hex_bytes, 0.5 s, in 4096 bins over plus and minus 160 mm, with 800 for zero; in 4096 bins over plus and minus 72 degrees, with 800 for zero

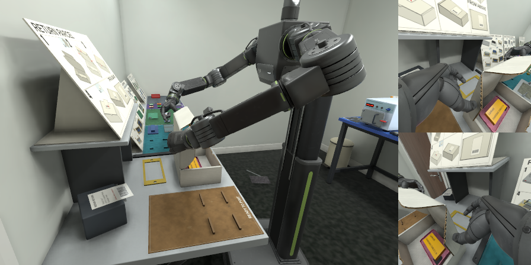R -121 283 931, 42 64 -64, -84 0 -54, 31, tips 12 9 104, 12 70 105, 5 36 62, -9 34 55, -18 32 50. L -53 283 638, 10 64 76, 99 0 -13, 31, tips 13 -9 104, 13 -69 105, 5 -37 62, -8 -34 55, -18 -33 50. Base. Camera 1326, 1 35 94, 100 -2 0

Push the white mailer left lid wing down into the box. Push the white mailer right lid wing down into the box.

8978078998008008009DA80080080080080080080080080080080080080080080088F7E489D7F48018099B1800800800800800800800800800800800800800800800800800800
